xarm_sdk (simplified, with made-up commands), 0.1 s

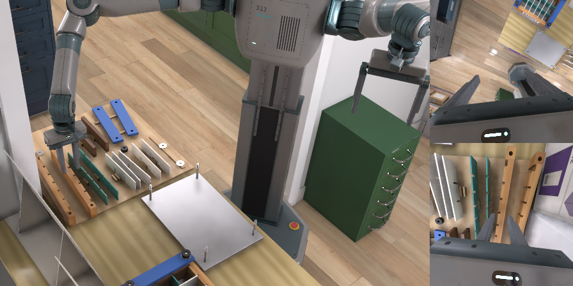R 562 -563 952, -1 1 -100, 76 -64 -1, 37. L 577 357 1454, 0 0 -100, 0 -100 0, 128. Base. Camera 1837 225 2320, -74 -17 -65, -28 96 7
right.set_servo_cartesian([562.3, -563.5, 951.9, -179.3, 0.1, 49.9])
right.set_gripper_position(244)
left.set_servo_cartesian([577.0, 357.2, 1453.7, 180.0, 0.1, 0.0])
left.set_gripper_position(850)
base.move(0.0, 0.0, 0.0)

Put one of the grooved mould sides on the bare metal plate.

right.set_servo_cartesian([563.8, -563.5, 947.6, -179.7, -0.2, 49.9])
left.set_servo_cartesian([576.1, 357.6, 1454.1, 179.9, 0.2, 0.0])
base.move(0.0, -0.1, 0.0)
